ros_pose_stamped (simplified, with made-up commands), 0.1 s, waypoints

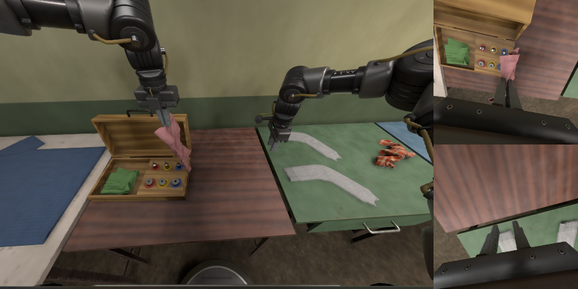R 583 -245 172, 0 0 -100, 100 2 0, 29. L 532 172 336, 0 0 -100, -2 -100 0, 4. Base. Head 0 45. Camera 132 0 632, 71 0 -71, 0 -100 0
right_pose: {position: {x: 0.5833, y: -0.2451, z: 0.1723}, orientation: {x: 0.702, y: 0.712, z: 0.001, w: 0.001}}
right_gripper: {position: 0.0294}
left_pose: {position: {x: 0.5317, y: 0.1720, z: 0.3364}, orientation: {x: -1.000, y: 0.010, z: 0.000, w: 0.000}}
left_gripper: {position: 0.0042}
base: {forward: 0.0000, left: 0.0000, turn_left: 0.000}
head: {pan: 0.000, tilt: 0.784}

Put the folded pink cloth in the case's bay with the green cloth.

right_pose: {position: {x: 0.5831, y: -0.2454, z: 0.1727}, orientation: {x: 0.702, y: 0.712, z: 0.003, w: -0.003}}
left_pose: {position: {x: 0.5223, y: 0.2567, z: 0.3446}, orientation: {x: -1.000, y: 0.021, z: 0.000, w: 0.001}}
left_gripper: {position: 0.0000}
base: {forward: -0.0004, left: 0.0000, turn_left: 0.000}
head: {pan: 0.002, tilt: 0.785}
